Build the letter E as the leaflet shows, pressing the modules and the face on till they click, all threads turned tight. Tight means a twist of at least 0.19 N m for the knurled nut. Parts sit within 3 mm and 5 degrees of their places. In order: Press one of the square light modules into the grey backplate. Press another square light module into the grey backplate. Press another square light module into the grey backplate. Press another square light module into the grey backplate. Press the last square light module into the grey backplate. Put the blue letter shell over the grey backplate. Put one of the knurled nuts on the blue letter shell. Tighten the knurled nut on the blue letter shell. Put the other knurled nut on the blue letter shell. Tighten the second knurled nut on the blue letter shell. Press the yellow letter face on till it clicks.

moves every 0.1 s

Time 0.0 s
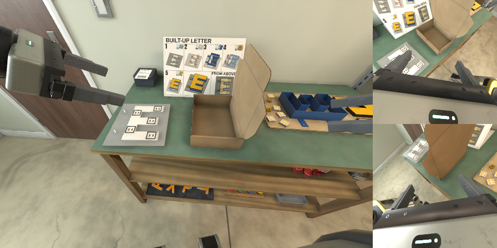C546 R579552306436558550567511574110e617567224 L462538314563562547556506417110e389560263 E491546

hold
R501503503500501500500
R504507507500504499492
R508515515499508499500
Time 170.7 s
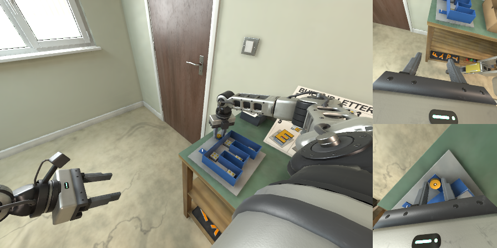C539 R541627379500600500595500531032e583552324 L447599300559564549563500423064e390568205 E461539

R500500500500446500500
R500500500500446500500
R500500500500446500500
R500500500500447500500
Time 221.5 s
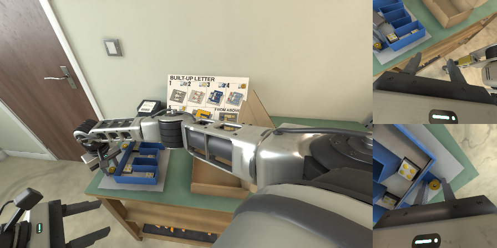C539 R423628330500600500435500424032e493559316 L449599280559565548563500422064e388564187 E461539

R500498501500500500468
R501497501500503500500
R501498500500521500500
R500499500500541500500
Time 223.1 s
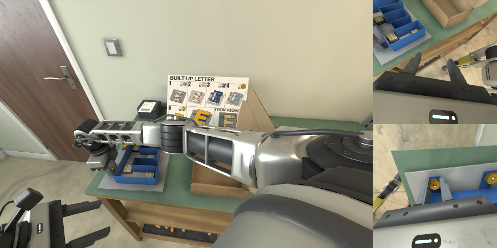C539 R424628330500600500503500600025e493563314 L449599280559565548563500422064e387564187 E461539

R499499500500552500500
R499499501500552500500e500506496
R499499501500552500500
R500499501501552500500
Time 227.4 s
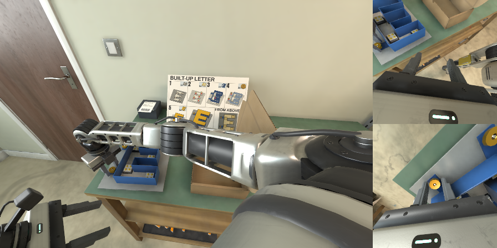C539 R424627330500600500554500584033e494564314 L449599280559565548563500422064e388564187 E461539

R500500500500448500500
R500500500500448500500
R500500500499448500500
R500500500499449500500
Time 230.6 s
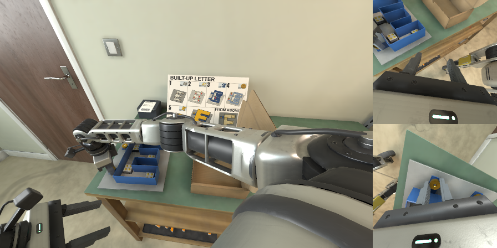C539 R424627330500600500457500590024e494562315 L449599280559565548563500422064e388564187 E461539

R500500500500552500500e500507496
R500500499500552500500
R500500499500552500500
R500500499500552500500
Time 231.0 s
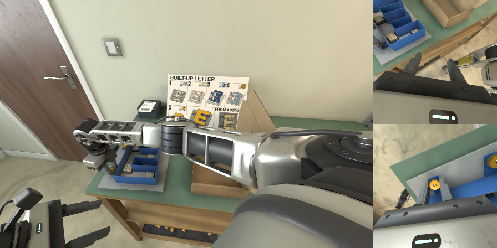C539 R424627330500600500533500594024e494564314 L449599280559565548563500422064e388564187 E461539

R500500499500552500500
R500500499500552500500
R500500499500552500500
R500500499500552500500
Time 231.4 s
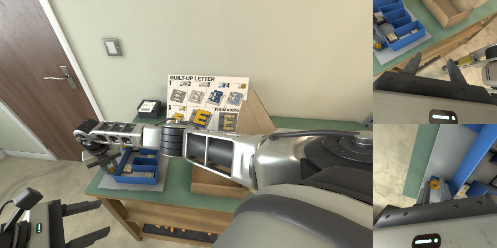C539 R424627330500600500590500543024e494565313 L449599280559565548563500422064e387564187 E461539

R500500499500552500500
R500500499500552500500
R500500499500552500500
R500500499500552500500e499506494
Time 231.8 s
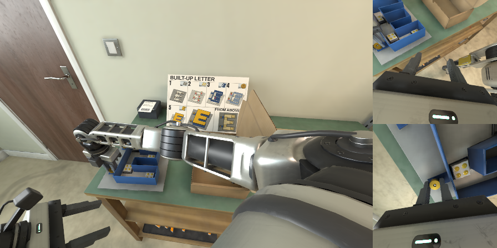C539 R424627330500600500594500467024e494567312 L449599280559565548563500422064e387564187 E461539

R499500499500552500500
R499500499500552500500
R499500499500552500500
R499500499500552500500
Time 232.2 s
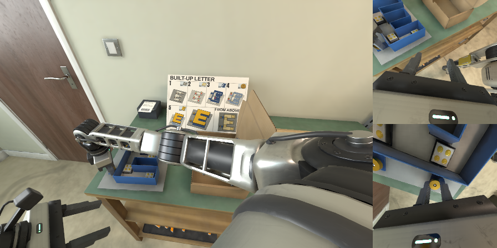C539 R424628330500600500543500410024e493569310 L449599280559565548563500422064e387564187 E461539

R499500499500540500500
R499500499500519500500
hold
hold
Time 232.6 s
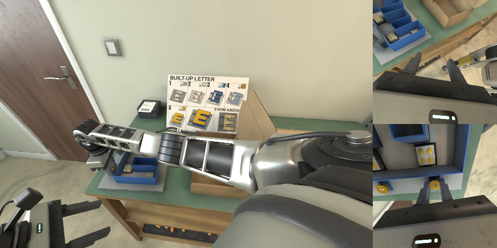C539 R424628330500600500508500400024e493570309 L449599280559565548563500422064e387564187 E461539

R499500499500500500510
R499500499500500500508
hold
hold
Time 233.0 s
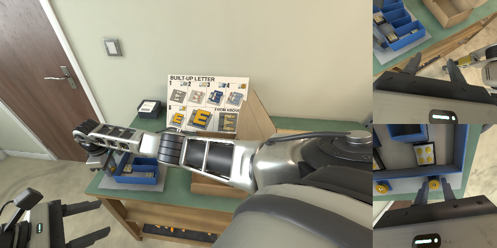C539 R423628330500600500507500400032e492570309 L449599280559565548563500422064e388564187 E461539

R500500501500496500500
R500500501500478500500
R500500500500458501500
R500500501501449501500
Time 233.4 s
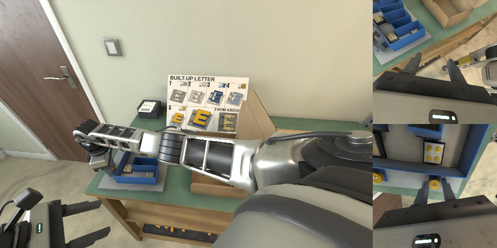C539 R423628330500600500539500408032e493569310 L449599280559565548563500422064e388564187 E461539

R500500501501448500500
R500500500500448499500
R501500500500449499500e501499502
R500500500500449500500
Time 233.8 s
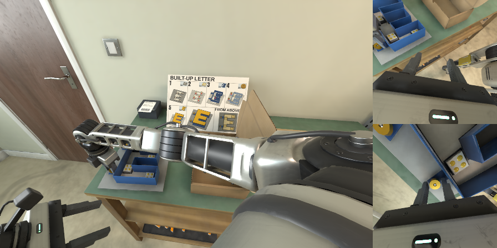C539 R423627330500600501593500462032e493567311 L449599280559565548563500422064e388564187 E461539

R500500500500448500500
R500500500500448500500
R500500500500448500500
R500500500500448500500
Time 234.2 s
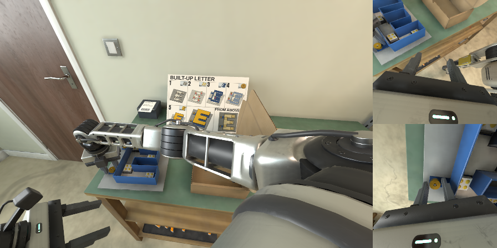C539 R424627330500600501592500539032e494566313 L449599280559565548563500422064e387564187 E461539

R500500500500448500500
R500500500500448500500
R500500500500448500500
R500500500500448500500
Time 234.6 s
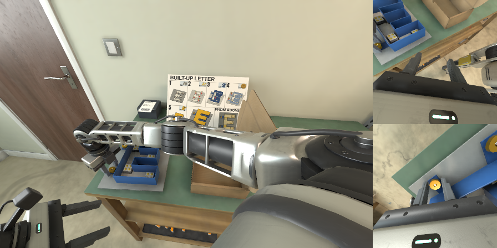C539 R423627330499600500538500593032e494564314 L449599280559565548563500422064e387564187 E461539

R500500500500448500500
R500500500500448500500
R500500500500448500500e500499500
R500499500500448500500
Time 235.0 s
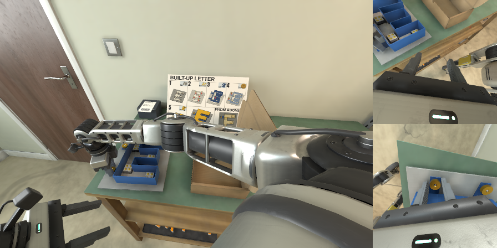C539 R424627330499600500461500592032e494562315 L449599280559565548563500422064e387564187 E461539

R500500499500448500500
R500500500500448500500
R500500500500448500500
R500500500500448500500
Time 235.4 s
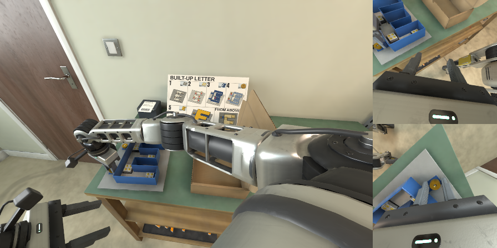C539 R424628330500600500407500538032e494561316 L449599280559565548563500422064e387564187 E461539

R500500500500448500500
R500500500500449500500
R500500501500449500500
R500500500500448500500
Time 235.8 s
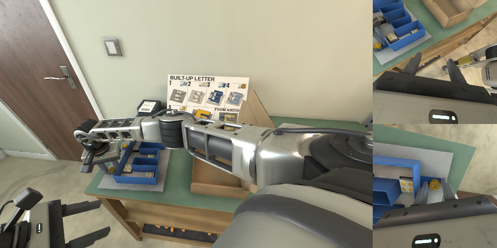C539 R424628330500600500408500462032e493559316 L449599280559565548563500422064e387564187 E461539

R500500500500451500500
R500500500500470500500
R500500500501489500500
hold
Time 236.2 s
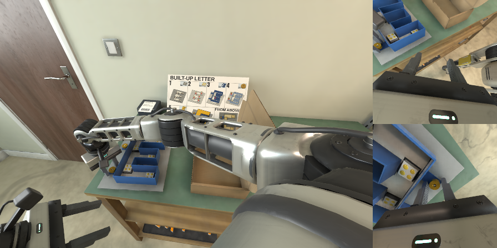C539 R424628330500600500435500424032e493559317 L449599280559565548563500422064e387564187 E461539

hold
R500499501499501499468
R501499502499505499500
R500499501500522500500
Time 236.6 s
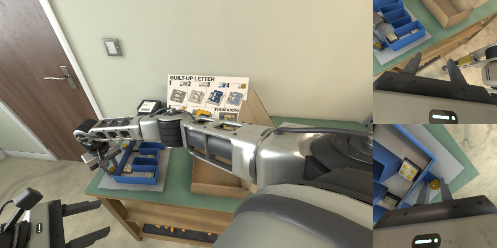C539 R424628330501600499433500426025e493558316 L449599280559565548563500422064e388564187 E461539

R500499501500540500500e501505498
R500499501500547500500
R500499501500549500500
R500499501501549500500
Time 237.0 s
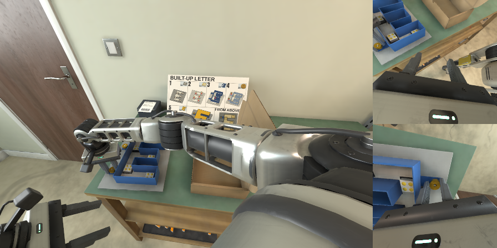C539 R424628330500600499402500482025e493560316 L449599280559565548563500422064e388564187 E461539

R500499501501549500500
R500499501500549499500
R500499501500549499500
R500499501500549500500
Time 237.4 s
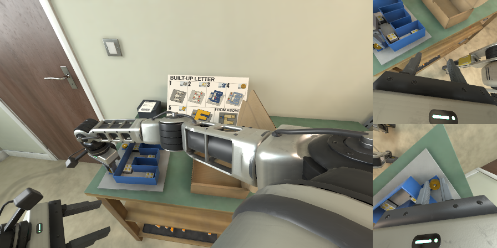C539 R424628330500600499415501553025e493561315 L449599280559565548563500422064e387564187 E461539

R501499501500548500500
R501499501500541499500
R501499501500534499500
R501499501500531499500
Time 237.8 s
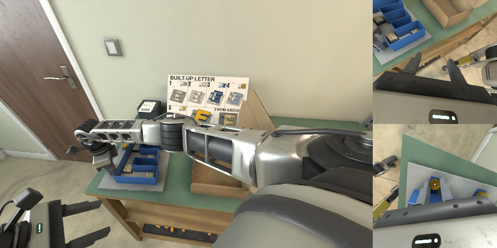C539 R424628330500600499461501592025e494562315 L449599280559565548563500422064e388564187 E461539

R500499501500531500500
R499499500501530500500
R499499501501530500500e500504497
R499499501500531500500
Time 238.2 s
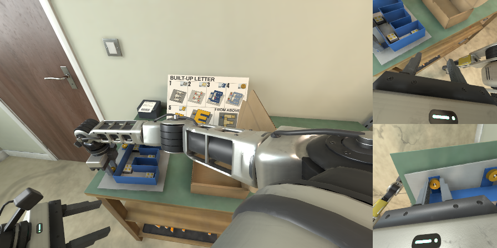C539 R424628330500600499499501600025e494563315 L449599280559565548563500422064e388564187 E461539

R500499501500531500500
R500499501501531500500
R500499501501529500500
R500499501500519500500
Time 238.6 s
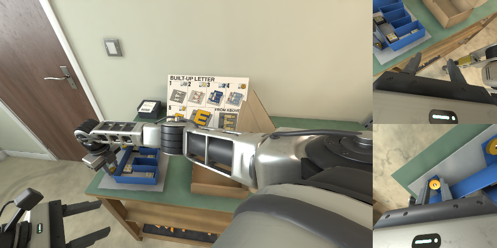C539 R424628330500600500548500588025e494564314 L449599280559565548563500422064e388564187 E461539

hold
hold
R500500500500500500510
R500500500500500500508
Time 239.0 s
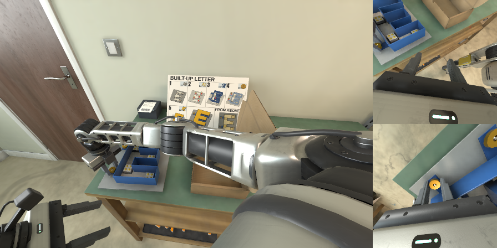C539 R424628330500600499553501585027e494564314 L449599280559565548563500422064e388564187 E461539

R500500500
hold
hold
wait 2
R500500500500500500468
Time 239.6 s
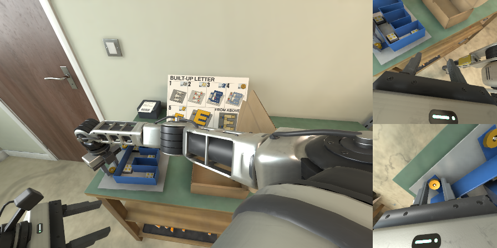C539 R424628330500600499553501585032e494564314 L449599280559565548563500422064e388564187 E461539

hold
hold
hold
R501500500500503500500
R501500500500508500500
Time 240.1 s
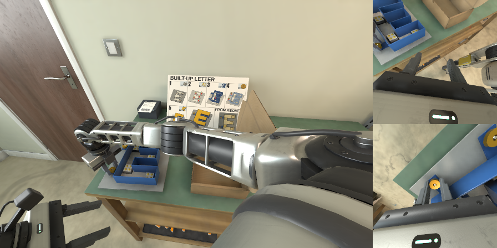C539 R424628330499600499554501584024e494564314 L449599280559565548563500422064e388564187 E461539

R500500500500514500500
R500500500500520500500
R500500500500523500500
R500500500500524500500
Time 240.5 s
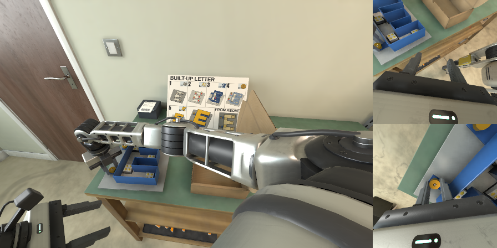C539 R424628330499600500576501565025e494565314 L449599280559565548563500422064e388564187 E461539

R501500500500524500500
R501500500500524500500
R500500500500524500500
R500500501500524499500
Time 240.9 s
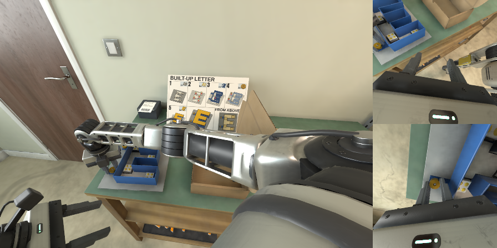C539 R424628330499600500594501535025e494566314 L449599280559565548563500422064e388564187 E461539

R501500501500519499500
hold
R501500500500503500500
hold
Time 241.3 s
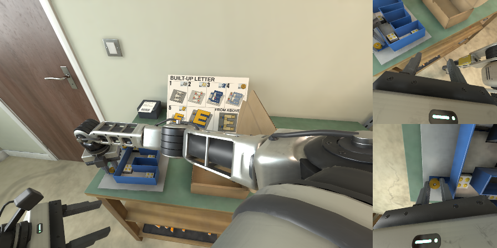C539 R424628330499600500597501523025e494566313 L449599280559565548563500422064e388564187 E461539

hold
R501500501500500500510
R501500501500500500508
R500500500
